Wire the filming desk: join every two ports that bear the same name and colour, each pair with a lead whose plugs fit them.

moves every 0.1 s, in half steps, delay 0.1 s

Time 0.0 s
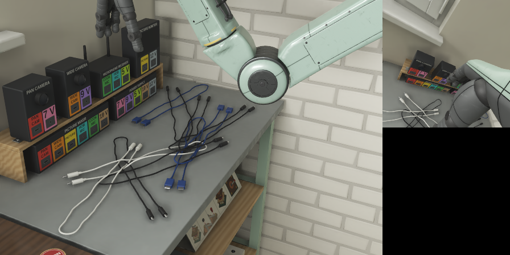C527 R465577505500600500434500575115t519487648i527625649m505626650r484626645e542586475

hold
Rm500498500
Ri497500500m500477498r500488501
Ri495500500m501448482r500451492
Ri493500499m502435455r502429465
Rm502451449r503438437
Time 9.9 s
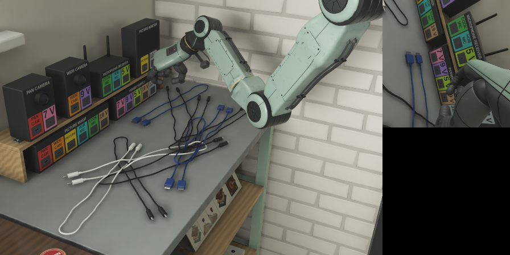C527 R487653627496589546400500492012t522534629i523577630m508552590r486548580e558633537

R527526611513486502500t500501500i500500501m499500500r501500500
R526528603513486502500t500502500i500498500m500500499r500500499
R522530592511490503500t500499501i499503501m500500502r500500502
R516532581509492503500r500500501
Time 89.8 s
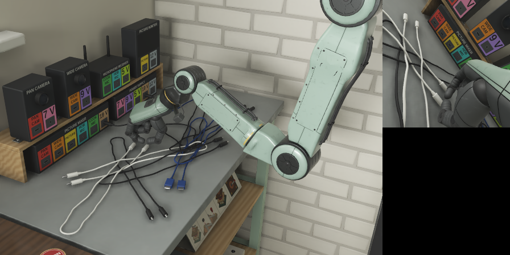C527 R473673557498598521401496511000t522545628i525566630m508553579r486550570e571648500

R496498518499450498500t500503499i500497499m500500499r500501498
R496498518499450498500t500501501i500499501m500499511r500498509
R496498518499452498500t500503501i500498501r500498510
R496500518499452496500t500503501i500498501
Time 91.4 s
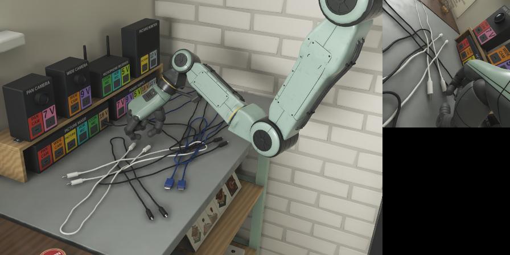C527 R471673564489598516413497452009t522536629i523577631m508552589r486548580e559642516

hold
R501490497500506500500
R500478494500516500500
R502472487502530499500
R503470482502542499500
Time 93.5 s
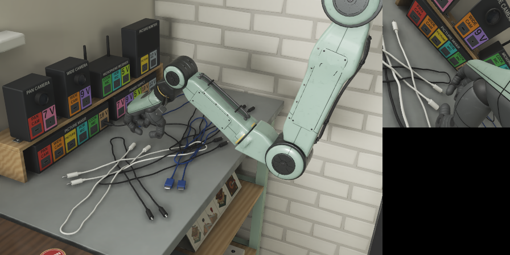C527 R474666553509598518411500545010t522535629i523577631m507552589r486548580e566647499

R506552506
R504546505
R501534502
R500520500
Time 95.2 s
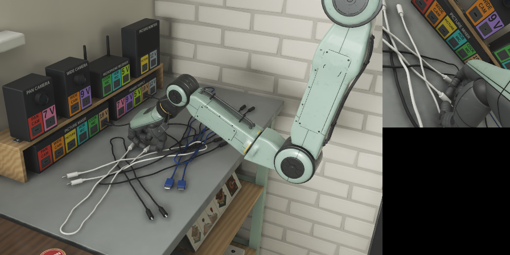C527 R475678555508598519410499545000t522541629i524569630m507552589r486548580e572648497

Rt501502498i501498499m501500497r500500497
Rt501502498m501500496r500500496
R502502499t501503498i501496499
R501494497m500500496r500500497
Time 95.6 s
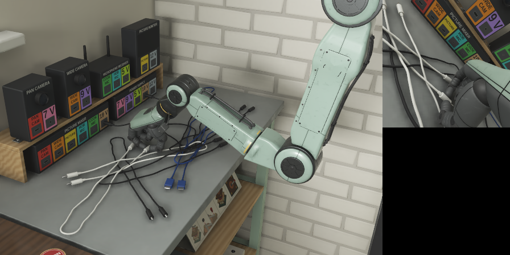C527 R476678555509598519411499545000t523542628i525569629m508552586r486549577e572648497

R501486497t500503499m500500496r500500497
R500478500t500504499m500500496r500500497
R499478503500494500500t500502500m500500496r500501497
R499486503500482500500t500501500i500499500r500501497
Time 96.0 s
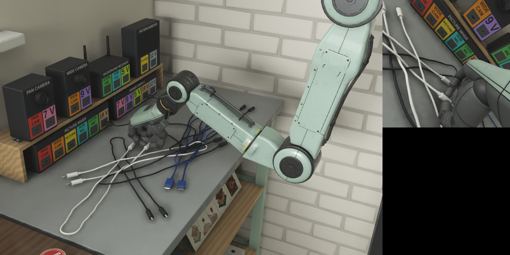C527 R476675555509598519410500544000t522542628i525568630m508552582r486549573e571648497

R498490507500468500500m500501499
R497492511500456500500m500501501r500501500
R494492515500450500500t500502499i500498499
R495496516500450500500t500503499i500497499
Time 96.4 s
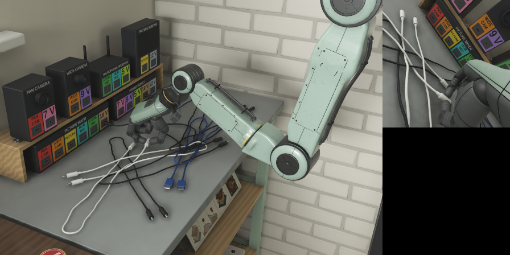C527 R475673556504598521402500518000t522542629i525568631m508553581r486550571e570648499

R495498516500450500500i500497498m500500499r500500499
R494496519500450500500m500500498
R494498519499450498500t501504499i501496498m500500497r500501497
R496498518497450499500m500500497
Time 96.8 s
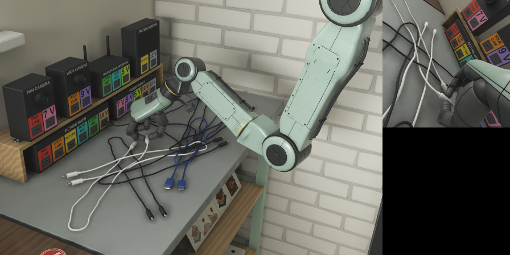C527 R473672560496598521402500480000t522542629i525568630m508553580r486550571e566646506

R494498521498450501500m500501497r500501498
R494500521500450500500t500504498
R494502521500448500500i500495498r500500499
R494502521500448500500
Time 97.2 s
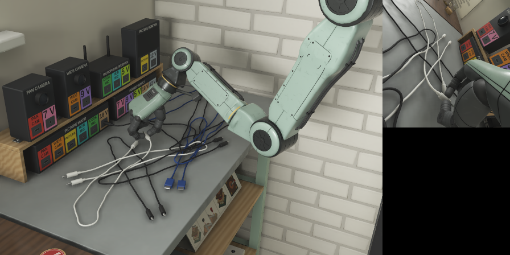C527 R472672564488598518417500444000t523543629i525568630m508554576r486551568e559642516

R493502523499450498500
R492502522499450498500
R494504521500450500500
R495506523500450500500
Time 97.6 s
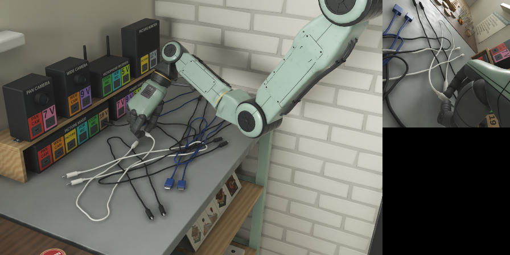C527 R470673569483598512445500416000t522543629i525568630m508554576r486551568e550635528

R494506521500454500500
R494508519500460500500
R495512516499472498500
R496516514499486498500
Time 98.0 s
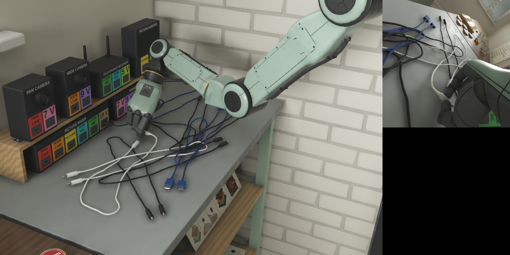C527 R468675573479598505475500403000t522543629i525568630m508554576r486551568e542626537

R497516509502496499500t500503499i501497498
R499508504t500502500i501498499m500499502r500499502
Rm500499504r500499503
Rt500502499m500499504r500499504
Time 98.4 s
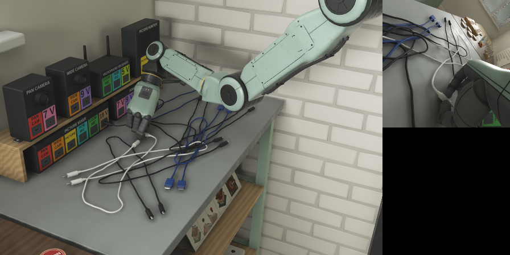C527 R468677575480598505479500402000t522542629i525568631m508554577r486551569e539622540

Rm500499503
hold
Rt500501499i500498499
Rt500500501i500499500m500501499r500500499
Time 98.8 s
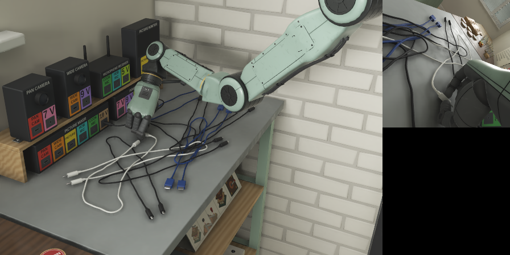C527 R468677575480598505479500402000t523542629i525568631m508552581r486550572e539623540

Rt500499500i500501500
hold
Rt500499500i500502500
Rt500499500
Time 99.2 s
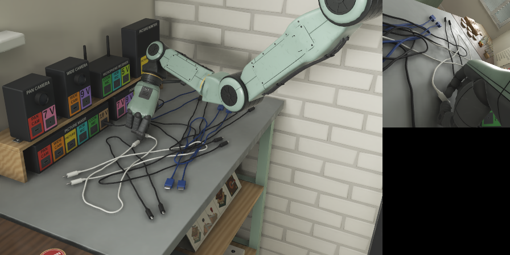C527 R468677575480598505479500402001t523541629i525569631m508554580r486550571e539623540

Rt500495500i500505500
Rt500494499i499509499m500499504r500499504
Ri499507499m500499506r500499506
Rt500498500i499504500m500500507r500499506
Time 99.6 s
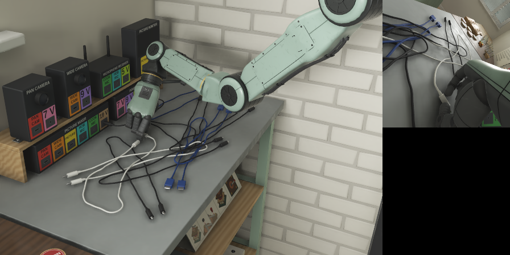C527 R468677575480598505479500402009t523536629i525576630m508553582r486549573e539623540

R500496500m500500506r500499505
R500488500
R500480500r500500502
R500474500i500499500
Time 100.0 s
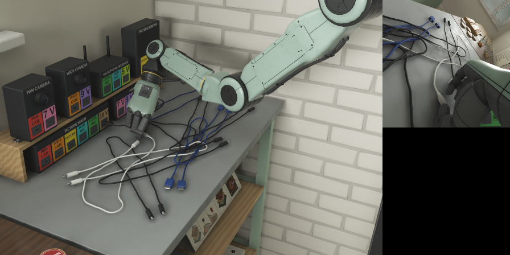C527 R468675575480598505479500402011t523535629i524578631m508553589r486548579e539623540

R500472500500508500500
R501476497500526500500
R505482496500546500500
R507486496498560501500
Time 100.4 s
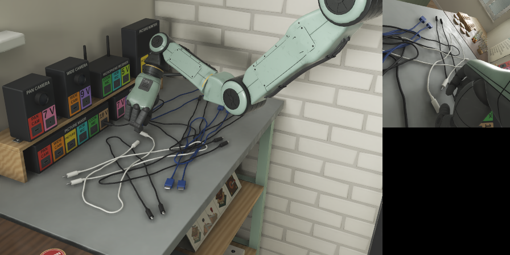C527 R468670575481598508465501406011t523535629i524577630m508553589r486548579e541624539

R506488494498568501500
R504492494501570502500
R504492494501570502500
R506492494500572500500
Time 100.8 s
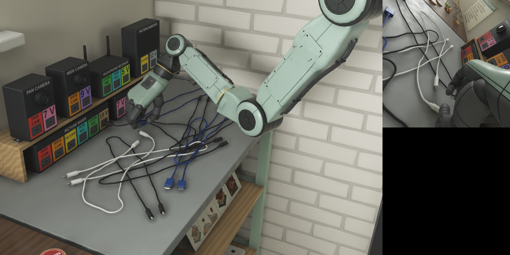C527 R470667574487598516423500436011t523535629i524577630m508553589r486549579e551635529

R506494494500572500500
R506494494496570499500
R506494494491570499500
R504496494485568499500
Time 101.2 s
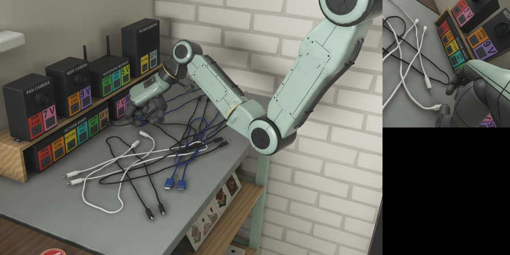C527 R472665573497598518401500485011t523535629i524577630m508553589r486549579e558642517

R504496494482568502500
R507496496480568504500
R506496494481568506500
R508496493482568508500
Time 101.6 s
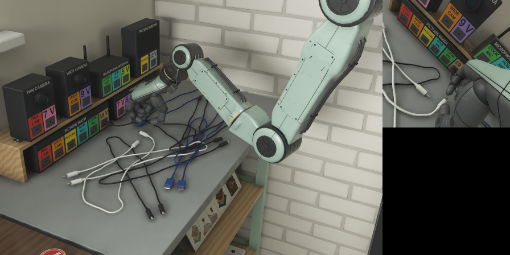C527 R473665571501600504407500537011t523535629i524577630m508553589r486549579e561644512

R506496494483568512500
R506498494484568514500
R508498491486566515500
R508498491489566516500
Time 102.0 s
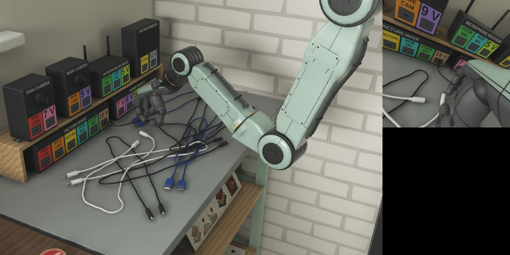C527 R474664569490599492438500578011t523535629i524577630m508553589r486549579e563645507

R506498492491564518500
R506498492494564519500
R506500492496564518500
R504498492498566520500
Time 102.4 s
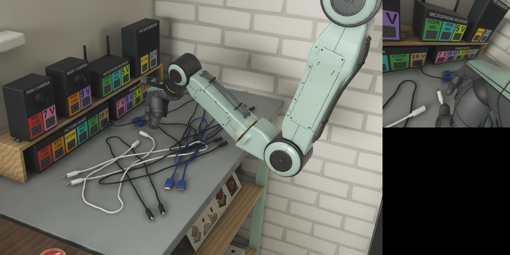C527 R475663568473596495483500599011t523535629i524577630m508553589r486549579e566647501

R503498491502566518500
R505502490504564518500
R503502491504564520500
R503502491506566519500
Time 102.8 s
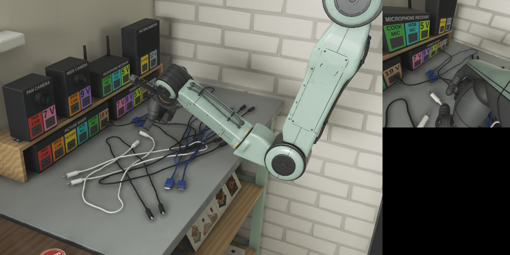C527 R476663566460591514532499595011t523535629i524577630m508553589r486549579e566647498

R501502491509566516500
R500502494508560510500
R500504494504552505500
R501506496500536500500
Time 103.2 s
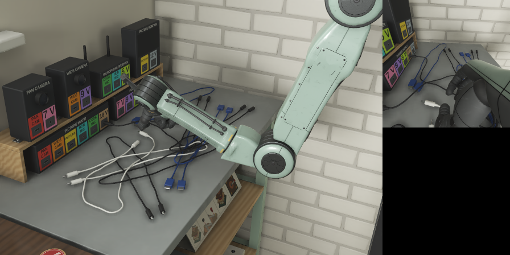C527 R477663566463585538572500569011t523535629i524577630m508553589r486549579e558645497

R499508498499522498500
R500506500
hold
hold
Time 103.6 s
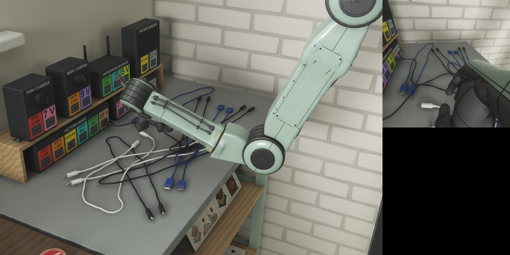C527 R477664565469585544581500558011t523535629i524577630m508553589r486549579e551643498

R496504506500492500500
R492510513500484500500
R491518522498478501500
R487526530498474501500
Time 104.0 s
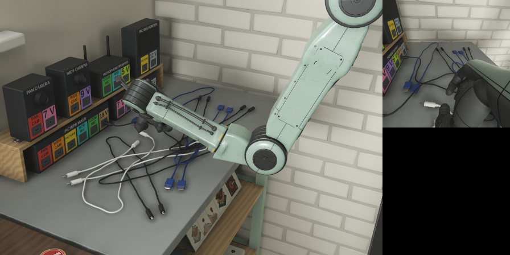C527 R475666567466585541576500565011t523535629i524577630m508553589r486549579e553644498

R484534535500478500500
R482538535503484501500
R487538523501490502500
R493536511
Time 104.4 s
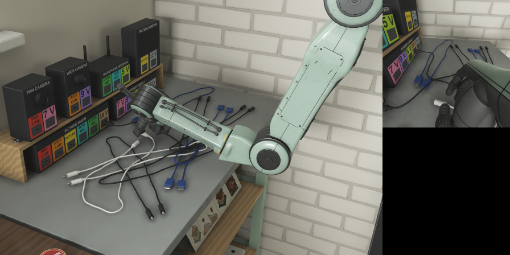C527 R472673574460585535566500575011t523535629i524577630m508553589r486549579e556644500

R497526505
R501516502
R502510499t499500499
R499504498
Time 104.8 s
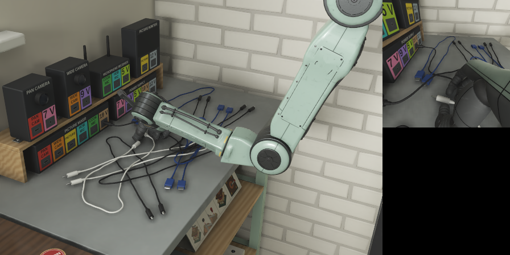C527 R471678575459585535565500576010t523535629i524577630m508553589r486549579e556645500

hold
R500504500t499500500
Rt499501500i500498500
Rt499504500i500495500
